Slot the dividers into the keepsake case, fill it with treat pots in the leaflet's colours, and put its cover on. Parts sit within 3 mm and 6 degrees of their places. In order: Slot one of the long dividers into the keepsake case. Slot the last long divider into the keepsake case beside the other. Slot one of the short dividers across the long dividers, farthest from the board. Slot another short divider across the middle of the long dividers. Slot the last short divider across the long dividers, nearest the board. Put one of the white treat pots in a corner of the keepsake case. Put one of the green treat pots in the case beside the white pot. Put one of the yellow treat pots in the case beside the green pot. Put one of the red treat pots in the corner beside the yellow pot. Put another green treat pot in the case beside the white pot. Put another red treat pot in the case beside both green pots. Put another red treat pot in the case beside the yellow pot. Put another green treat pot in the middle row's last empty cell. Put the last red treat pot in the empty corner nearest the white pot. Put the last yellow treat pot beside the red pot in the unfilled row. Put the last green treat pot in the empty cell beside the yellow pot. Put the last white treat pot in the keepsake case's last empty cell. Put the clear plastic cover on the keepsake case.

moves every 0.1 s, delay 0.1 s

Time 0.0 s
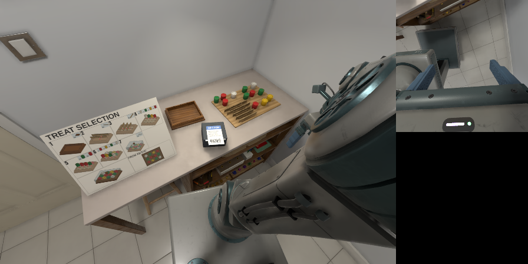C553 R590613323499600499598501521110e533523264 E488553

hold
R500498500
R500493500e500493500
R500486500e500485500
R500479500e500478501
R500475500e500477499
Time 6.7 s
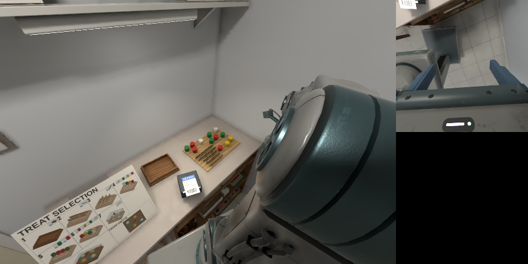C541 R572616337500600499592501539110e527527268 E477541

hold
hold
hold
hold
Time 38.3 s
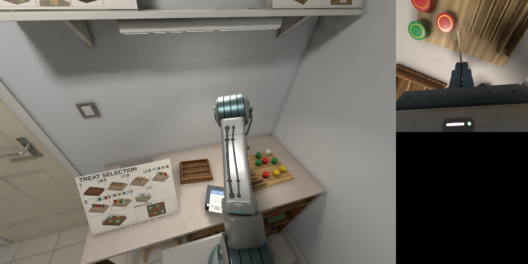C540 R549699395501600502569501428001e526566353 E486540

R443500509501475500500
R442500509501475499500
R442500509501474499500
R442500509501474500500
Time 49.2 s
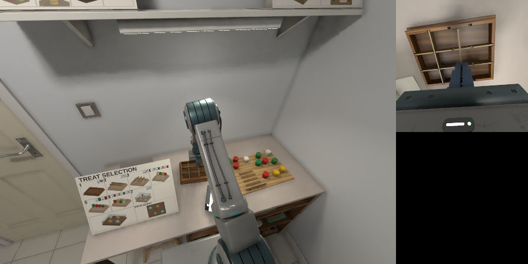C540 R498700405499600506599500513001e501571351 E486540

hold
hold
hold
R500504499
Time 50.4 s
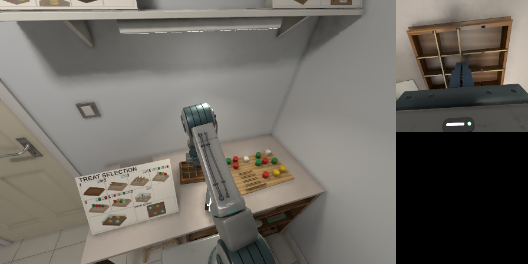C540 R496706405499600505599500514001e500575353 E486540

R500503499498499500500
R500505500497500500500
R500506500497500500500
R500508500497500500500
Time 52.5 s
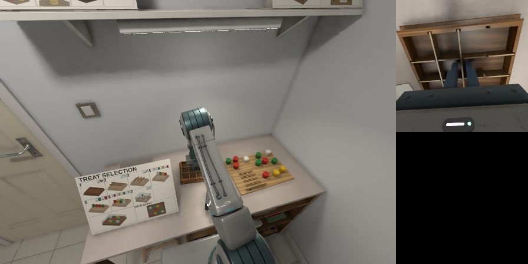C540 R496710405500600499599501515015e499578355 E486540

R525478492500506500500
R539484488500516500500
R550492484500523500500
R555496483500526500500
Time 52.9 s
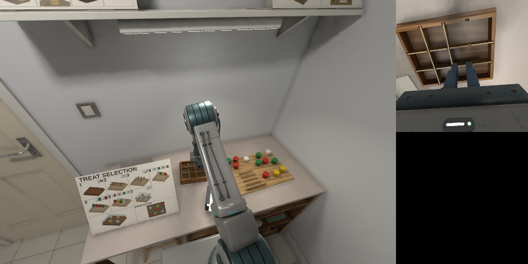C540 R507702402500600500600500501015e506570352 E486540

R556498482500527500500
R556498482500527500500
R556498482500527499500
R556498482499527499500
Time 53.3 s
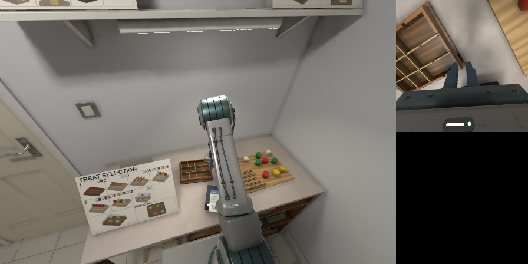C540 R526701396499600500595501469015e515567352 E486540

R555499482500527500500
R556499482500527500500
R556499481500527500500
R555498482500527499500
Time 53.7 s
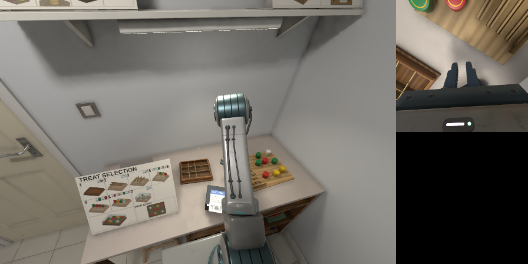C540 R551701388500600500574500432015e530565352 E486540

R555498482500526499500
R555499481500526500500
R551500483500524500500
R545502485500520500500
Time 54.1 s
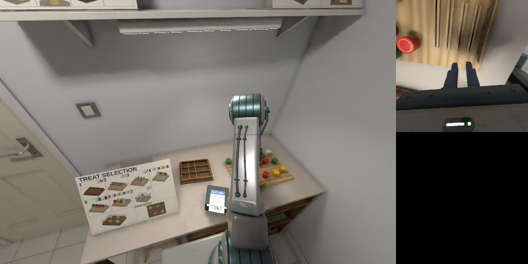C540 R571700381500600500548500412015e539565351 E486540

R533505489500513500500
R522507493
R511507496
R504503499500500499500
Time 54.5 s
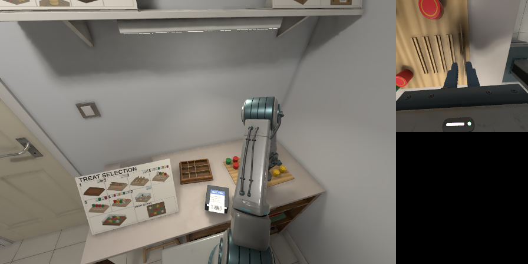C540 R585702377499600500529500404015e548568351 E486540

hold
hold
hold
R500506500500500501500
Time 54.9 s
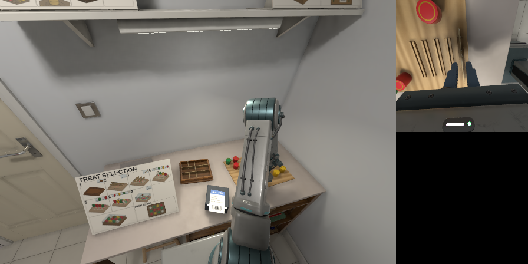C540 R586703376500600500529500404015e549568352 E486540

R500513500
R501519500
R500520500
R500518500500500500500
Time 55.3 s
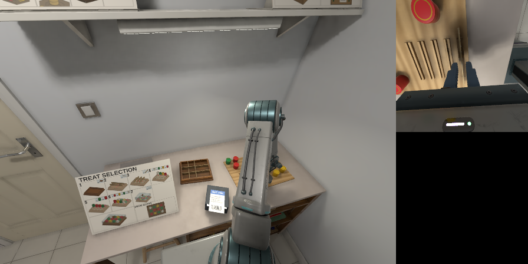C540 R587708376499600500529500404015e552573354 E486540

R499514500
R500507500
hold
hold
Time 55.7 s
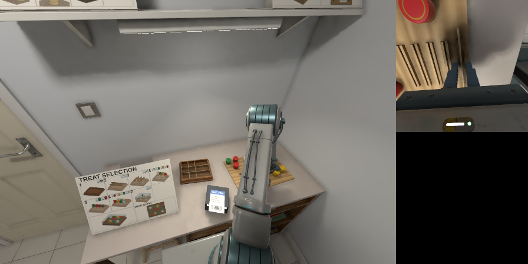C540 R586713376499600500529500404015e554576355 E486540

hold
hold
R500500500500500500485
hold
hold
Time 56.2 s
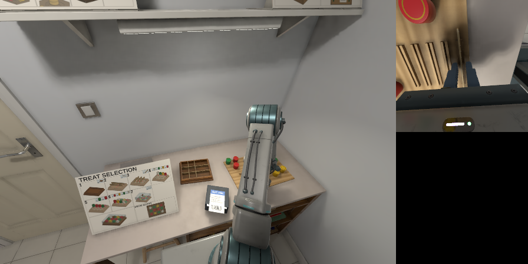C540 R586713376499600500529500404014e554576355 E486540

hold
R500496500
R500489500
R500480500
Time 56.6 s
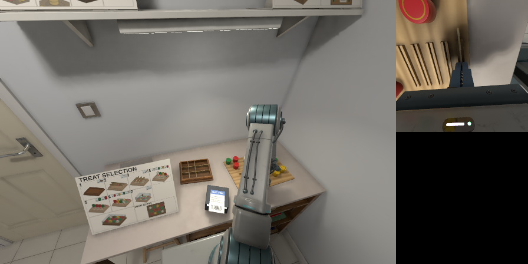C540 R586712376499600500529500404002e554575354 E486540

R499473500
R492471504500498500500
R480476508500494500500
R466485513500487500500
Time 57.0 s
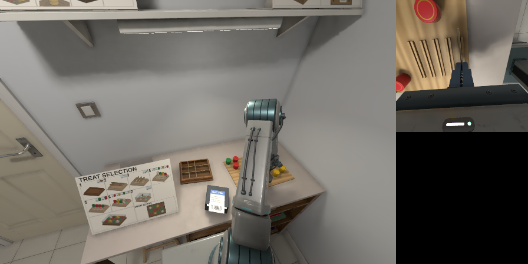C540 R586703377499600500530500405002e549568351 E486540

R455492517500479500500
R449497520501473499500
R447499521501470499500
R447500521501470499500
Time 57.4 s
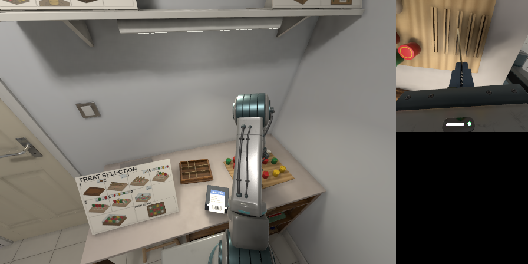C540 R567698384500600501558501419002e536564351 E486540

R447500521501470500500
R446500521502471500500
R447500521502471500500
R446500521502470499500
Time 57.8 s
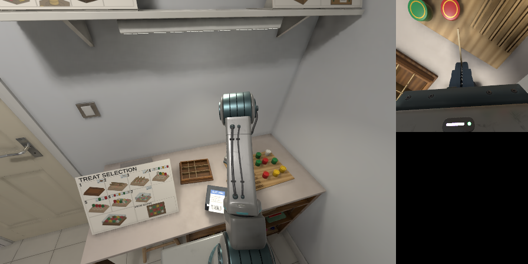C540 R545698392500600503586501449001e525564351 E486540

R446500521501470499500
R447500521501471499500
R447501520501471499500e473508502
R451502518502474500500e475509502
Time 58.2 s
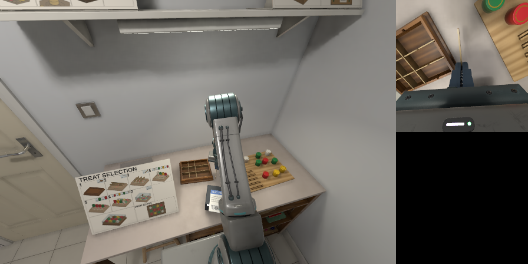C540 R527698400500600504599501483001e517565351 E486540

R457504516502479500500e479510503
R469507512501487500500e485511504
R481509508500494500500e491511505
R491508504
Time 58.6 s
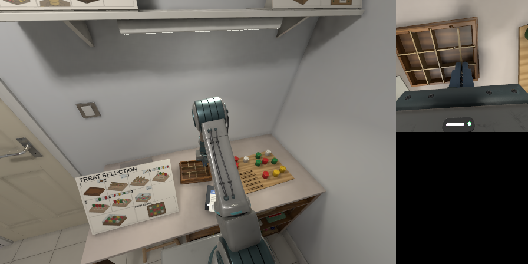C540 R508701406499600506599500514001e508570353 E486540

R497504501
hold
hold
R500503500
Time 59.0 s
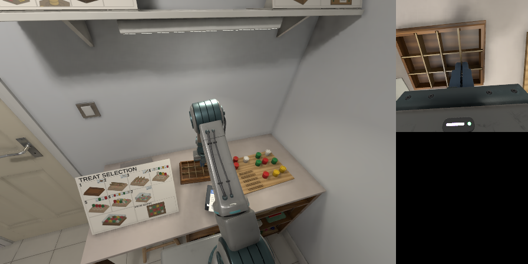C540 R507702407499600506599500514001e507571353 E486540

R499507500
R499509500
R500508500
R500506500
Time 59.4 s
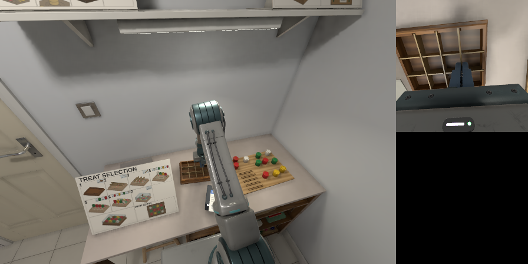C540 R506705407499600506599500514001e507573355 E486540

R500504499
R500503499499500500500
R500502498
R500502499498500500500
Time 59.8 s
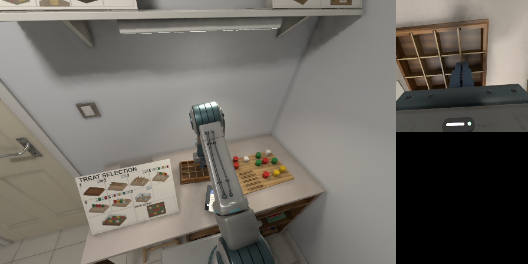C540 R506706407499600505599500514002e507574355 E486540

R500503499498500500500
R500505500497500500500
R500506500497500500500
R500508501
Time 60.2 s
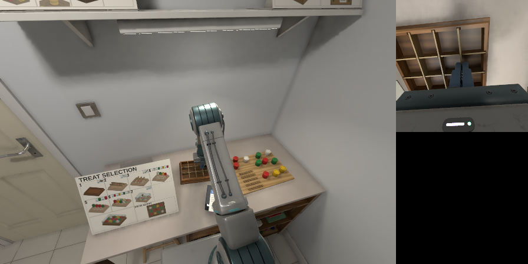C540 R506708407499600502599501514002e507576356 E486540

R500509501498500500500
R500509501
R500507501
R500505500
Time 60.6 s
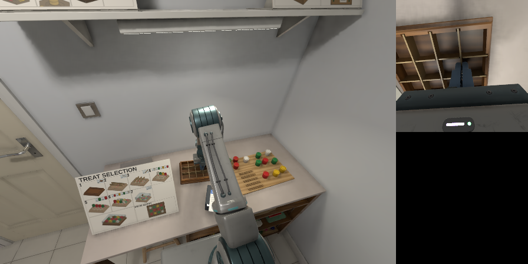C540 R507711407499600499599501514001e507579358 E486540

R500504500
hold
hold
R500504500500500500540
R500504500500500500540
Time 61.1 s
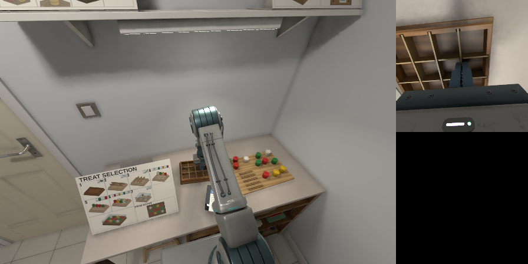C540 R506712407499600500599501514001e507580359 E486540

R500504500500500500540
R500500500500500500516
hold
hold
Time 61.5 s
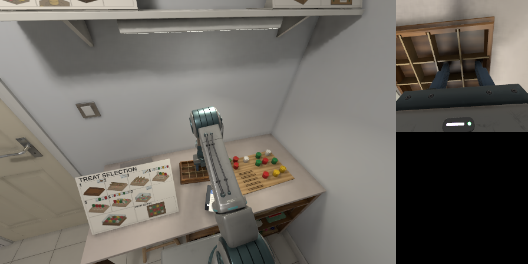C540 R507713407499600499599501514050e507581359 E486540

R500496500
R500489500
R503480501
R508473502
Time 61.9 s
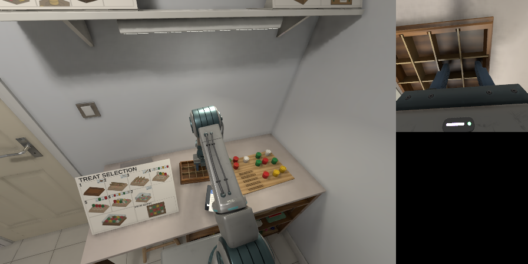C540 R507710407499600499599501514050e507578357 E486540

R520472505500497500500
R534477508500491500500
R546486511500486500500
R552493514500484500500
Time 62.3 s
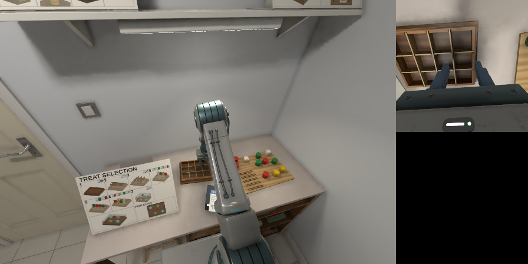C540 R514701409499600500598501520050e512573356 E486540

R554497514500483499500
R555498514500482499500
R555498513500482500500
R555498513500483500500
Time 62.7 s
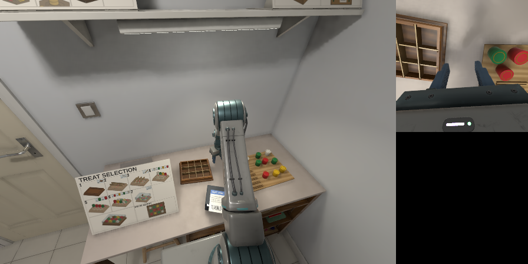C540 R535699414500600500591500542050e528573357 E486540

R554498514500483500500
R553498514500482500500
R554498514500482500500
R554499513500483499500
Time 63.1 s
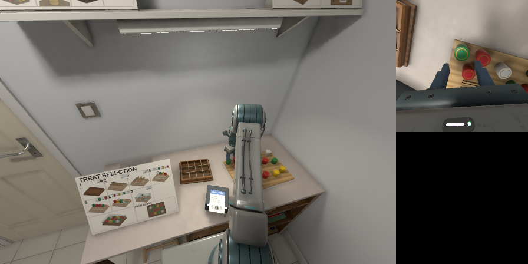C540 R557698420500600499578501563050e544578358 E486540

R549500512501485499500
R542502511501488500500
R532504508500492500500
R521507505500496500500
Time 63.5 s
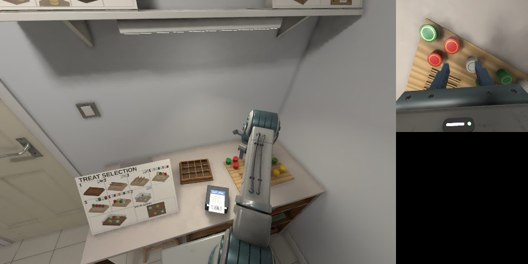C540 R577698425500600500562500578050e557585358 E486540

R510507503
hold
hold
hold
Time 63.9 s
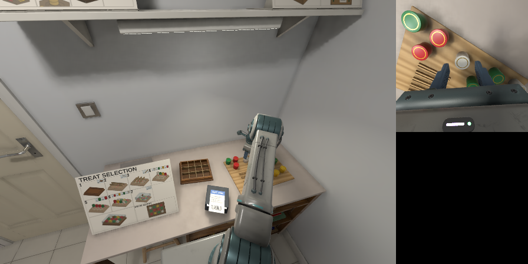C540 R583700426500600500560500580050e560589359 E486540

hold
hold
R501505499
R502510498
R502516498
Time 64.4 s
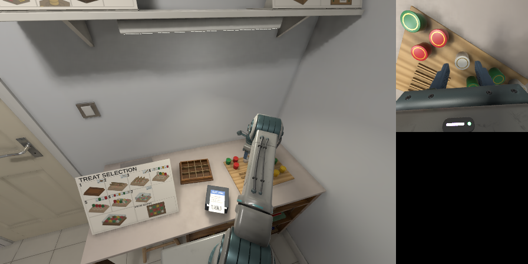C540 R583702426500600500560500580050e561590359 E486540

R501518499
R500517499
R501512500
hold
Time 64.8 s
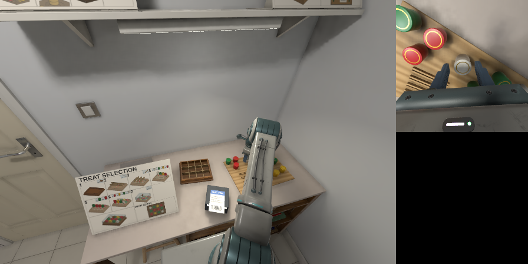C540 R583708426500600500560500580050e561594360 E486540

R500502500
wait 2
R500500500500500500460
R500500500500500500460
R500500500500500500460
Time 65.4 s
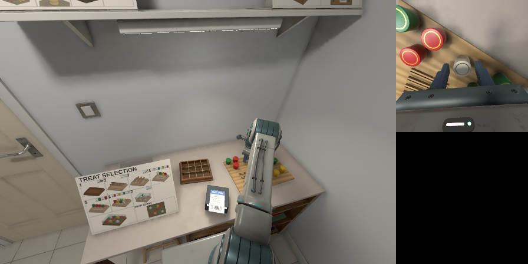C540 R583709426500600500560500580050e561595361 E486540

R500500500500500500490
R500495500500500500490e496496500
R500487500500500500490
R499477500
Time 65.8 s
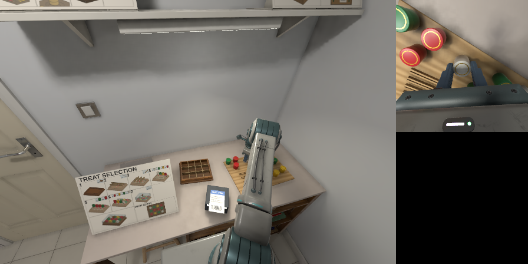C540 R583708426500600500560500580034e560593360 E486540

R496469499
R486468499
R470474497
R455484495
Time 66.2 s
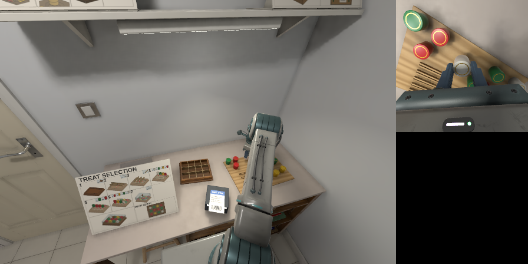C540 R580696425500600500560500580034e556584358 E486540

R446492494
R442497493
R440500493
R439500493
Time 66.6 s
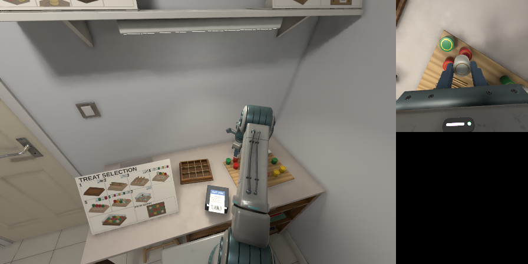C540 R561693423500600500560500580034e547578358 E486540

R439500493
R440500493
R440500493
R440500494
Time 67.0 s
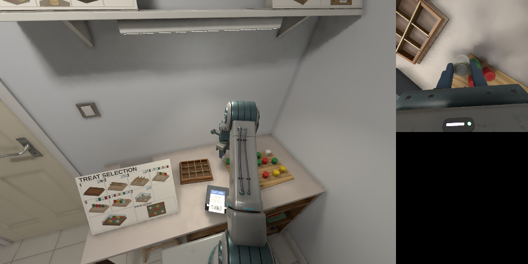C540 R534693420500600500560500580034e530573357 E486540

R440500494
R440500493
R440500493500500501500
R440500493
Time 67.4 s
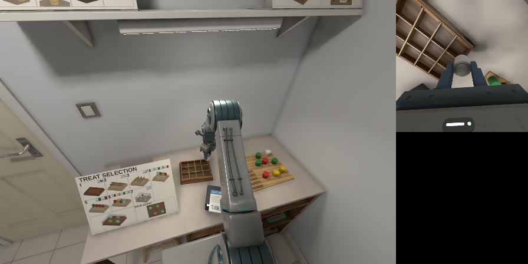C540 R513693418500600500560500580034e520572356 E486540

R441501494
R444502494
R450503495
R463505495
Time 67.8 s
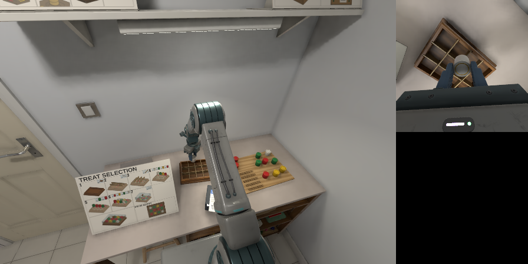C540 R489694415500600500560500580034e506574355 E486540

R476507497
R489507498
R496504500
hold
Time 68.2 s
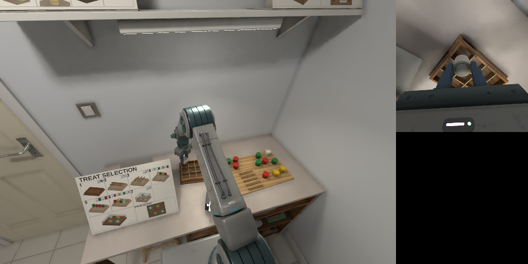C540 R478696414500600500560500580034e500577354 E486540

hold
hold
R500507500
R501515500
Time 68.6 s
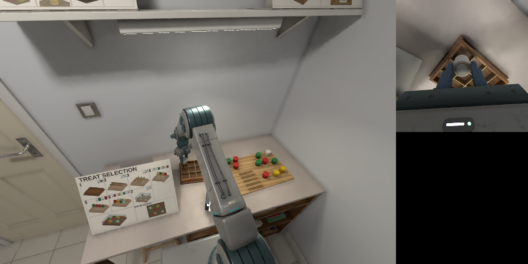C540 R478697414500600500560500580034e500577355 E486540

R501521500499500500500
R501521501
R500519500
R500516500
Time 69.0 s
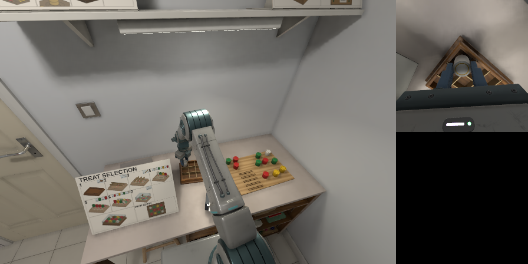C540 R478705414500600499560501580034e499582357 E486540

R500509499
hold
hold
R500501500500500500516
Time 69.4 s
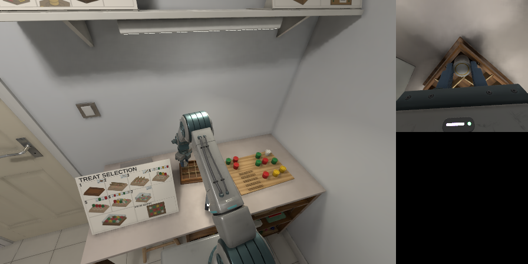C540 R478708414500600499560501580034e499585358 E486540

hold
hold
hold
R500498500e497499498
R500492500
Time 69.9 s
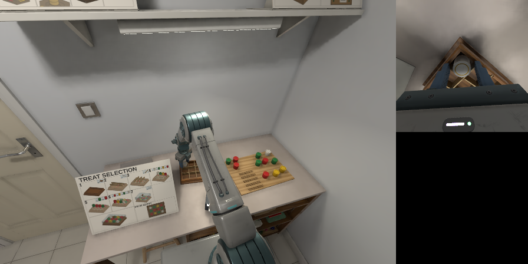C540 R478708414500600499560501580050e498585358 E486540

R501484500
R508478501
R519477502
R535483504
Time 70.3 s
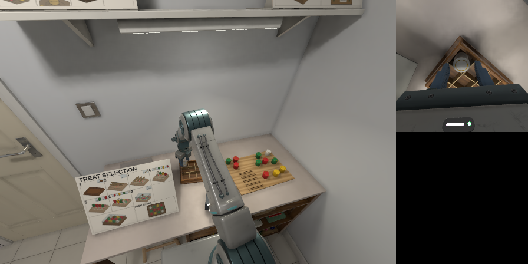C540 R480701414500600499560501580050e501579356 E486540

R548489505
R557496506
R559498507
R560499506
